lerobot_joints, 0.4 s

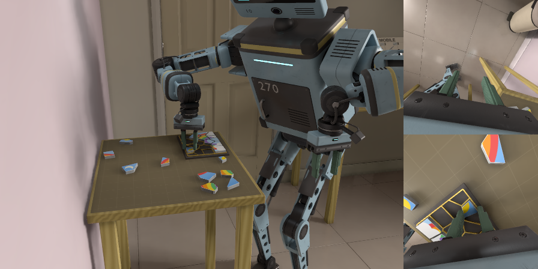R joints 98 49 -90 123 -109 83 39, 403 -188 29, 3 2 -100, 60 -80 0, 31. L joints -22 105 35 137 85 -72 -56, 340 338 94, 0 0 -100, 91 -41 0, 52. Torso joints 399. Base. Camera 1185 766 542, -62 -70 -35, -75 66 -1
{"right_j1.pos": 98.4, "right_j2.pos": 48.6, "right_j3.pos": -89.9, "right_j4.pos": 123.5, "right_j5.pos": -109.4, "right_j6.pos": 83.5, "right_j7.pos": 38.8, "right_grip.pos": 29, "left_j1.pos": -22.5, "left_j2.pos": 104.8, "left_j3.pos": 35.1, "left_j4.pos": 137.0, "left_j5.pos": 84.9, "left_j6.pos": -72.4, "left_j7.pos": -56.3, "left_grip.pos": 47, "t1.pos": 399.0, "forward.pos": 0.0, "left.pos": 0.0, "turn_left.pos": 0.0}

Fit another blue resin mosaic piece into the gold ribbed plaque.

{"right_j1.pos": 98.1, "right_j2.pos": 48.5, "right_j3.pos": -90.1, "right_j4.pos": 123.2, "right_j5.pos": -109.7, "right_j6.pos": 83.3, "right_j7.pos": 38.7, "right_grip.pos": 24, "left_j1.pos": -22.5, "left_j2.pos": 104.9, "left_j3.pos": 35.1, "left_j4.pos": 137.0, "left_j5.pos": 84.9, "left_j6.pos": -72.3, "left_j7.pos": -56.4, "left_grip.pos": 47, "t1.pos": 398.9, "forward.pos": 0.0, "left.pos": 0.0, "turn_left.pos": 0.0}
